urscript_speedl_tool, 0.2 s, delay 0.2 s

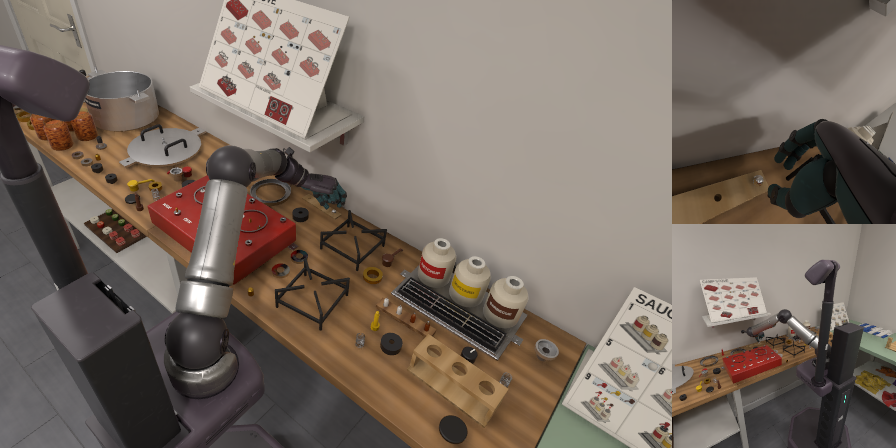R 33 888 1134, 33 94 0, 94 -33 2, 25, tips 15 27 125, 23 67 125, 6 67 125, -10 40 66, -21 39 60. Base. Camera 942, 3 65 76, 100 -5 0

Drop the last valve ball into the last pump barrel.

speedl(in_tool([-0.002, 0.002, 0.000, 0.00, 0.00, 0.00]), a=5)
rq_move(189)
set_thumb([0.000, 0.000, 0.000])
set_index([0.000, 0.000, 0.000])
set_middle([0.000, 0.000, 0.000])
set_ring([0.000, 0.000, 0.000])
set_little([0.000, 0.000, 0.000])
set_base([0.000, 0.000, 0.00])
